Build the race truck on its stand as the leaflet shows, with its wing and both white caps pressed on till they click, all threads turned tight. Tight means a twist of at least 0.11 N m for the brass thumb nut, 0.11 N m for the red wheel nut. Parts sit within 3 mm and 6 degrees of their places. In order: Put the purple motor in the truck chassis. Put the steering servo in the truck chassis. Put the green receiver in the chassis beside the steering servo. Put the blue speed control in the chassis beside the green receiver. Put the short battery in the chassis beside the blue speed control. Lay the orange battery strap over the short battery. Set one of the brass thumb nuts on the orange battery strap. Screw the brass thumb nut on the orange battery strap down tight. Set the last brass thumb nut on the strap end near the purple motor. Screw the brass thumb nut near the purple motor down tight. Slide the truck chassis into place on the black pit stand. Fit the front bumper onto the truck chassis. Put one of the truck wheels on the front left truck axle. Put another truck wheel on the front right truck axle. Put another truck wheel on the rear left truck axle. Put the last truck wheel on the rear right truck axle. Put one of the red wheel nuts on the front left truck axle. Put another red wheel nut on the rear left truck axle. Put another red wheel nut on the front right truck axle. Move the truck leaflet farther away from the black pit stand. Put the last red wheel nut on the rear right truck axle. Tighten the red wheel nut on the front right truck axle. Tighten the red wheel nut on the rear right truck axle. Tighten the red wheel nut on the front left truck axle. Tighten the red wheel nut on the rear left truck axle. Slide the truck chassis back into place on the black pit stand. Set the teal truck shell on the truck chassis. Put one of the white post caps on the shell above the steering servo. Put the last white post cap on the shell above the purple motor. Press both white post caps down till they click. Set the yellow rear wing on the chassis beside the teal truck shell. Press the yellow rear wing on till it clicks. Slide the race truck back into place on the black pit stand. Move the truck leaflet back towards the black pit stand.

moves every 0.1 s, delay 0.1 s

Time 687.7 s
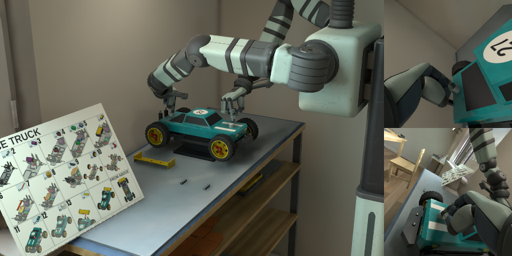C520 R532653698496591459422472444000t518537567i514540604m505537563r491534555e583561753 L481654726504596527483527405000t518463567i515461604m505464562r492466556e505583639

R494503502500500499500i499507501 L494504502500500499500i500501499
Ri499507501 Li500501500
R494503500i499506501
Li500499500
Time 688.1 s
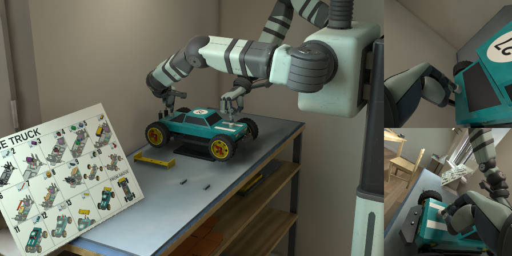C520 R530653699496591459422471444000t518537567i514541605m505537563r491534555e583561753 L479654728505596528483529406000t518463567i515463603m505464562r492466556e505583639

Li500498501
Ri499507501 Li500499500
R502499498i499506501 L502501497i500498500
R501494498i499505500 L501496497i499497501
